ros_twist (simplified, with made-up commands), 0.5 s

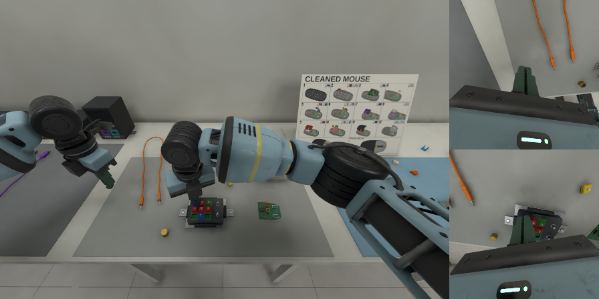R 454 85 41, 0 2 -100, 39 -92 -2, 3. L 488 333 80, 0 1 -100, -38 -92 0, 2. Base. Head 0 43. Camera 215 0 457, 73 0 -68, 0 -100 0

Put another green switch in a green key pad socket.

right_twist: {linear: {x: 0.000, y: 0.000, z: -0.006}, angular: {x: 0.00, y: 0.00, z: 0.00}}
right_gripper: {position: 0.013}
left_twist: {linear: {x: 0.000, y: 0.000, z: 0.000}, angular: {x: 0.00, y: 0.00, z: 0.00}}
left_gripper: {position: 0.001}
cmd_vel: {linear: {x: 0.000, y: 0.000}, angular: {z: 0.000}}
head: {pan: 0.00, tilt: 0.00}
